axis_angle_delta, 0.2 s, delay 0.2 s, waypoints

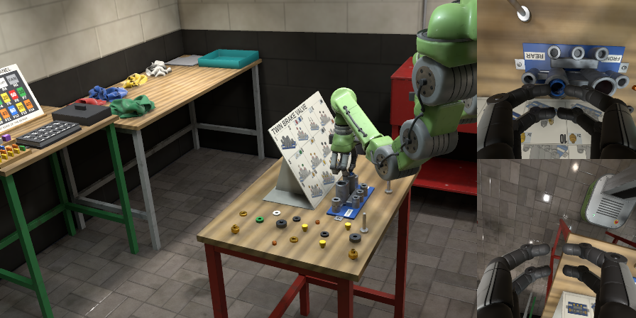R 266 -491 127, 0 0 -100, -29 96 0, 16, tips 19 -16 131, 18 16 131, -18 16 131, -18 -17 131. L 434 -117 81, 0 0 -100, -1 100 0, 17, tips 18 18 131, 18 -15 131, -18 -9 128, -18 9 128. Base. Camera -116 1402 882, 49 -77 -41, -86 -50 -9

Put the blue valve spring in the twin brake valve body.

right position: -0.1 0.0 0.0; rotation: -0.42 0.70 0.57 0.4; thumb: 0.0 0.0 0.0; index: 0.0 0.0 0.0; middle: 0.0 0.1 0.0; ring: 0.0 0.0 0.0
left position: 0.0 0.0 0.0; rotation: 0.07 0.04 1.00 0.8; gripper: 2.4; thumb: 0.0 0.4 0.0; index: 0.0 -0.4 0.0; middle: 0.0 -0.4 0.0; ring: 0.0 0.4 0.0
base: 0.0 0.0 0.0
